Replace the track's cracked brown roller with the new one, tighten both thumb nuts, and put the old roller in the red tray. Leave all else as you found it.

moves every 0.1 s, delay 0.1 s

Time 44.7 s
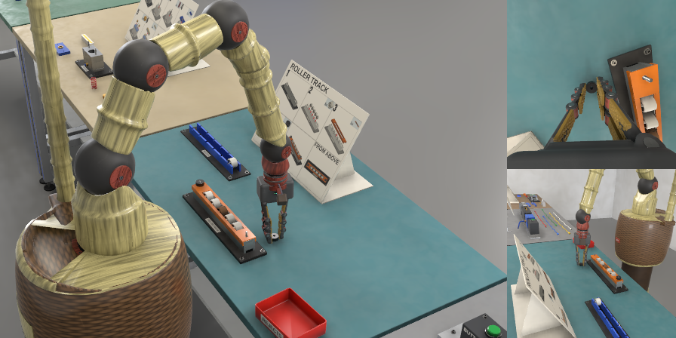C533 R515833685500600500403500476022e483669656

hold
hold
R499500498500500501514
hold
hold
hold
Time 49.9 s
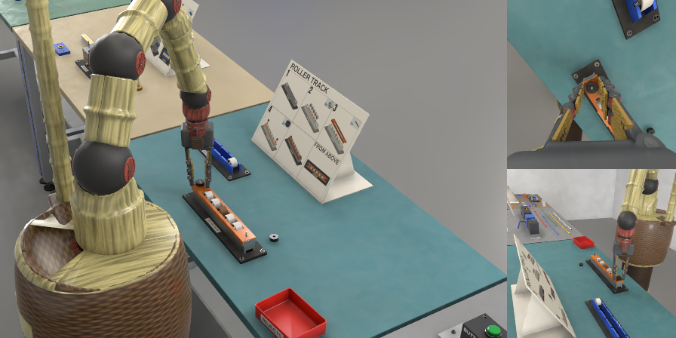C533 R461820734500600500600500506027e445664679

R500498498501497500500
R500498498501490500500
R500498499500480500500
R500498499500465500500
R500498499500452500500
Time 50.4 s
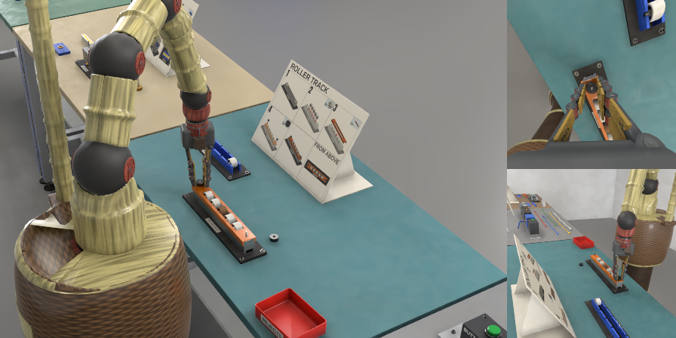C533 R461820734500600500596500528023e445663679

R500498499500445500500
R500498499500444500500
R500498499500444500500
R500498499500444500500
R500498499500444500500
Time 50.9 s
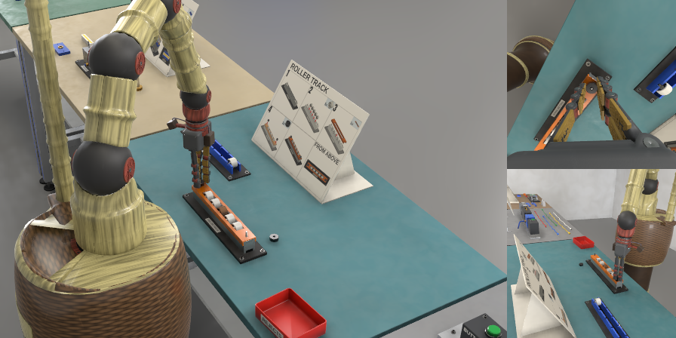C533 R461820733500600500527500596023e445663679

R500498499500444500500
R500498500500444500500
R500498500499444500500
R500498500500444500500
R499498500500444500500
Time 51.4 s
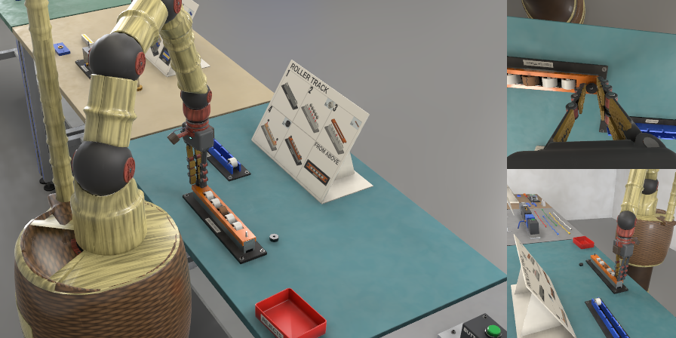C533 R461820733500600500431500572023e445663679

R499498500500444500500
R499498500500444500500
R499498500500444500500
R499498500500444500500
R499498500500444500500
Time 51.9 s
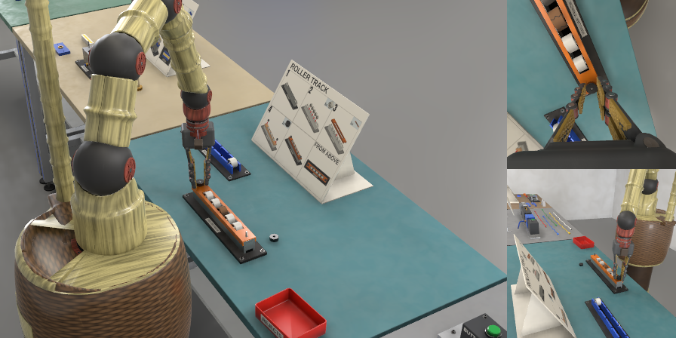C533 R461820733500600500403500477023e445664679

R499498499500444500500
R499498499500444501500
R499498499500444501500
R499498499500444500500
R499498499500444500500
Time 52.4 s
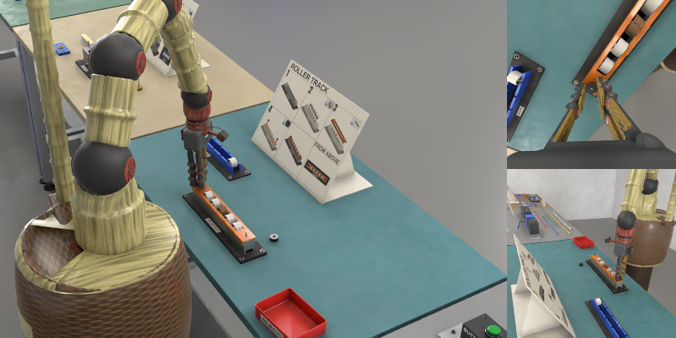C533 R461820734500600500471500404023e445663679

R499498499500444500500
R499498499500444501500
R499498499500444501500
R499498498500447500500
R499498498500467500500
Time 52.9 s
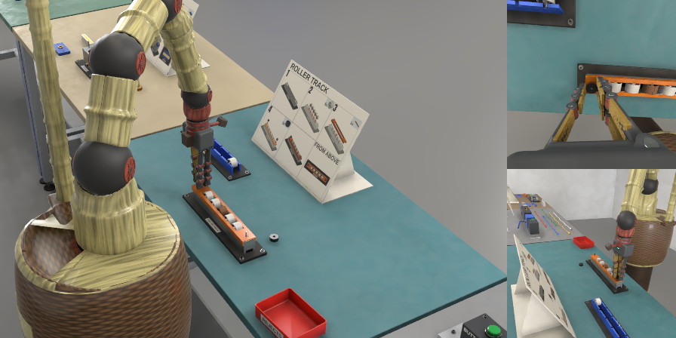C533 R461820734500600500567500426023e445664679

R499498498500488500500
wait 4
R499498498500500500510
hold
R499498498500501500500
R499498498500503500500
